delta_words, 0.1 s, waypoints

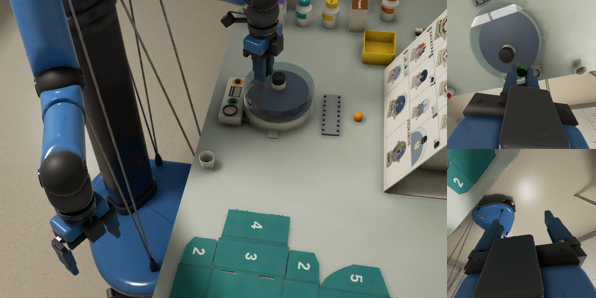R -297 969 624, 0 100 0, -66 0 -75, 94. L 46 974 1109, 1 100 0, -59 0 -81, 21. Base. Camera 1113, -4 75 66, 100 5 0

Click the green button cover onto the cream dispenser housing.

R right 0 L left 65 down 17 away 20 tipaway 0 close 9 B500500500
